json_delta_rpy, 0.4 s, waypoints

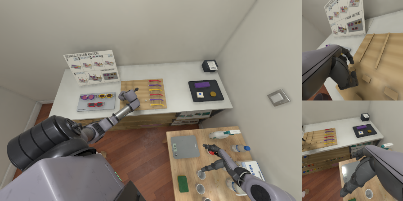R 364 -173 1144, -43 37 -82, 90 28 -34, 96, tips 15 -12 123, 26 105 124, 5 106 125, -16 106 122, -40 102 103. L 337 491 891, 7 0 -100, 25 -97 1, 12, tips 15 -28 108, 23 -65 110, 5 -43 74, -11 -40 66, -27 -38 59. Base. Head 46 65. Camera 202 43 1727, 29 30 -91, 71 -70 0

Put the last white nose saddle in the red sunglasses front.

{"right": {"position": {"x": 0.5, "y": -0.8, "z": 0.3}, "thumb": {"thumb_x": 0.0, "thumb_y": 0.1, "thumb_z": 0.0}, "index": {"index_x": 0.0, "index_y": -0.1, "index_z": 0.0}, "ring": {"ring_x": 0.0, "ring_y": -0.1, "ring_z": 0.0}}, "left": {"position": {"x": 77.0, "y": -77.5, "z": -3.9}, "rotation": {"roll": 0.3, "pitch": 2.6, "yaw": -23.1}, "thumb": {"thumb_x": 0.1, "thumb_y": 0.2, "thumb_z": 0.0}, "index": {"index_x": -0.2, "index_y": -0.1, "index_z": 0.0}, "middle": {"middle_x": 0.0, "middle_y": -0.6, "middle_z": -0.6}, "ring": {"ring_x": -0.1, "ring_y": -0.2, "ring_z": 0.4}, "little": {"little_x": -0.4, "little_y": -0.2, "little_z": -0.4}}, "base": {"forward": 0.1, "left": 0.0, "turn_left": 0.0}}
